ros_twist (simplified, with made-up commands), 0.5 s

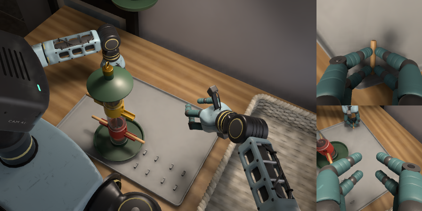R 462 -169 218, 36 70 -61, 89 -46 -1, 23, tips 18 -20 131, 19 20 131, -19 19 131, -19 -20 131. L 543 205 20, 0 0 -100, -93 38 0, 2, tips 19 16 130, 19 -2 129, -19 -2 130, -19 16 130. Base. Camera -49 -355 970, 50 31 -81, 54 -84 1

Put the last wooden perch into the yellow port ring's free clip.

right_twist: {linear: {x: 0.000, y: 0.000, z: 0.000}, angular: {x: 0.00, y: 0.00, z: 0.00}}
right_gripper: {position: 0.023}
right_thumb: {thumb_x: 0.000, thumb_y: 0.000, thumb_z: 0.000}
right_index: {index_x: 0.000, index_y: 0.000, index_z: 0.000}
right_middle: {middle_x: 0.000, middle_y: 0.000, middle_z: 0.000}
right_ring: {ring_x: 0.000, ring_y: 0.000, ring_z: 0.000}
left_twist: {linear: {x: 0.000, y: -0.004, z: 0.000}, angular: {x: 0.01, y: 0.00, z: 0.14}}
left_gripper: {position: 0.000}
left_thumb: {thumb_x: 0.000, thumb_y: 0.000, thumb_z: 0.000}
left_index: {index_x: 0.000, index_y: 0.000, index_z: 0.000}
left_middle: {middle_x: 0.000, middle_y: 0.000, middle_z: 0.000}
left_ring: {ring_x: 0.000, ring_y: 0.000, ring_z: 0.000}
cmd_vel: {linear: {x: 0.000, y: 0.000}, angular: {z: 0.000}}
